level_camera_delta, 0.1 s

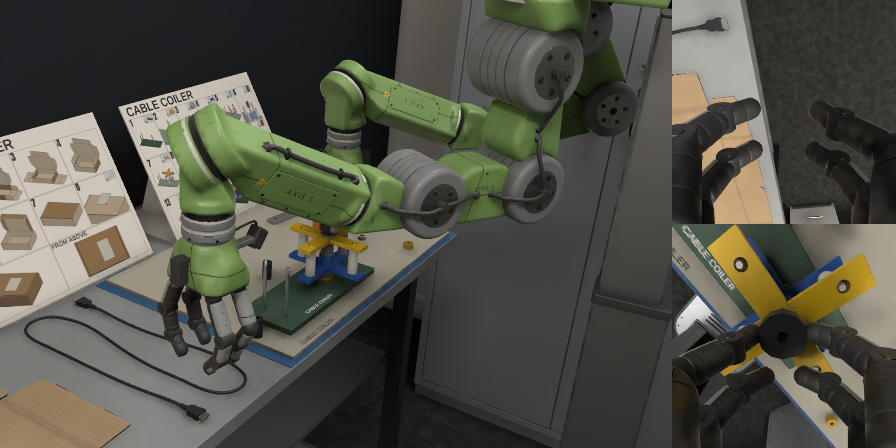R 43 600 1352, 0 100 0, -43 0 90, 30, tips 18 -23 146, 18 23 146, -18 15 144, -18 -16 144. L -118 534 808, -1 100 0, 76 1 -64, 35, tips 18 25 147, 18 -25 147, -18 -25 147, -18 25 147. Base. Camera 737, 3 41 91, 100 -7 0

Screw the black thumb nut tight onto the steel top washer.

R501499499500508500484t500512496i500484495m500491497r500509497 L500500500500500500501t500500500i500500500m500501500r500500500 B500500500
